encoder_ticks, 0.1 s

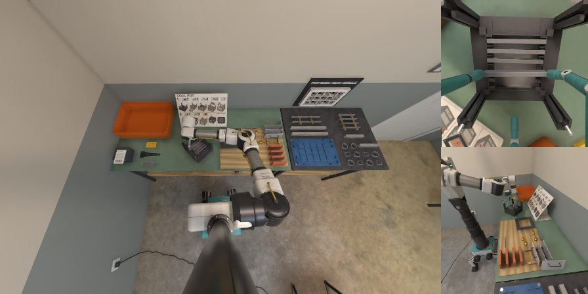R joints 69 0 -90 80 66 -83 -22, 552 177 899, 5 5 -100, -21 98 4, 113, tips 0 -66 199, 58 35 199, -48 28 200. Torso joints 474. Base. Camera 37 -6 1975, 39 -2 -92, -7 -100 0
2830,2050,1023,2955,2802,1106,1800,113,0,-66,199,58,35,199,-48,28,200,474,0,0,2048

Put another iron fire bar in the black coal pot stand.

2830,2050,1024,2956,2803,1106,1800,93,0,-52,200,42,19,200,-40,23,200,474,0,0,2048
